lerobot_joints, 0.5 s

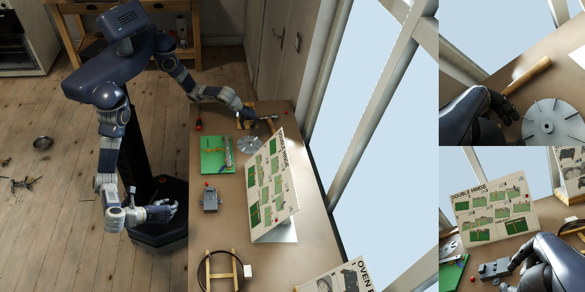R joints 86 36 -40 84 90 -103 -6, 386 -368 1040, -7 82 -57, 100 8 0, 9, tips 15 30 124, 15 64 125, 6 43 74, -10 41 66, -21 40 59. L joints 45 31 -62 104 0 -93 51, 508 232 951, 1 -2 -100, -87 -50 0, 27, tips 15 -26 125, 23 -67 125, 7 -68 125, -10 -40 66, -21 -39 60. Torso joints 652. Base. Camera 807 -908 2077, -25 63 -74, 93 37 0
{"right_j1.pos": 86.2, "right_j2.pos": 36.5, "right_j3.pos": -40.5, "right_j4.pos": 83.8, "right_j5.pos": 90.2, "right_j6.pos": -103.3, "right_j7.pos": -5.7, "right_grip.pos": 9, "right_thumb_x.pos": 14.8, "right_thumb_y.pos": 29.7, "right_thumb_z.pos": 124.2, "right_index_x.pos": 15.1, "right_index_y.pos": 64.0, "right_index_z.pos": 125.2, "right_middle_x.pos": 6.2, "right_middle_y.pos": 43.4, "right_middle_z.pos": 74.3, "right_ring_x.pos": -9.8, "right_ring_y.pos": 40.6, "right_ring_z.pos": 66.2, "right_little_x.pos": -21.1, "right_little_y.pos": 39.6, "right_little_z.pos": 59.5, "left_j1.pos": 44.6, "left_j2.pos": 30.9, "left_j3.pos": -62.1, "left_j4.pos": 104.2, "left_j5.pos": 0.0, "left_j6.pos": -93.0, "left_j7.pos": 50.6, "left_grip.pos": 28, "left_thumb_x.pos": 15.1, "left_thumb_y.pos": -25.6, "left_thumb_z.pos": 124.7, "left_index_x.pos": 23.5, "left_index_y.pos": -67.5, "left_index_z.pos": 125.3, "left_middle_x.pos": 6.6, "left_middle_y.pos": -67.6, "left_middle_z.pos": 124.8, "left_ring_x.pos": -9.8, "left_ring_y.pos": -40.4, "left_ring_z.pos": 65.7, "left_little_x.pos": -21.5, "left_little_y.pos": -38.8, "left_little_z.pos": 59.9, "t1.pos": 651.6, "forward.pos": 0.0, "left.pos": 0.0, "turn_left.pos": 0.0}

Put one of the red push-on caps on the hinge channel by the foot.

{"right_j1.pos": 86.2, "right_j2.pos": 36.5, "right_j3.pos": -40.5, "right_j4.pos": 83.8, "right_j5.pos": 90.2, "right_j6.pos": -103.4, "right_j7.pos": -5.6, "right_grip.pos": 9, "right_thumb_x.pos": 14.8, "right_thumb_y.pos": 29.5, "right_thumb_z.pos": 124.2, "right_index_x.pos": 14.8, "right_index_y.pos": 63.7, "right_index_z.pos": 125.1, "right_middle_x.pos": 6.1, "right_middle_y.pos": 43.5, "right_middle_z.pos": 74.5, "right_ring_x.pos": -9.8, "right_ring_y.pos": 40.6, "right_ring_z.pos": 66.2, "right_little_x.pos": -21.7, "right_little_y.pos": 39.6, "right_little_z.pos": 59.0, "left_j1.pos": 48.9, "left_j2.pos": 39.3, "left_j3.pos": -53.5, "left_j4.pos": 89.0, "left_j5.pos": 7.6, "left_j6.pos": -83.2, "left_j7.pos": 46.4, "left_grip.pos": 28, "left_thumb_x.pos": 15.2, "left_thumb_y.pos": -25.7, "left_thumb_z.pos": 124.8, "left_index_x.pos": 23.4, "left_index_y.pos": -67.5, "left_index_z.pos": 125.2, "left_middle_x.pos": 6.6, "left_middle_y.pos": -67.6, "left_middle_z.pos": 124.8, "left_ring_x.pos": -9.8, "left_ring_y.pos": -40.5, "left_ring_z.pos": 65.8, "left_little_x.pos": -21.7, "left_little_y.pos": -38.8, "left_little_z.pos": 59.6, "t1.pos": 651.3, "forward.pos": 0.0, "left.pos": 0.1, "turn_left.pos": 0.0}
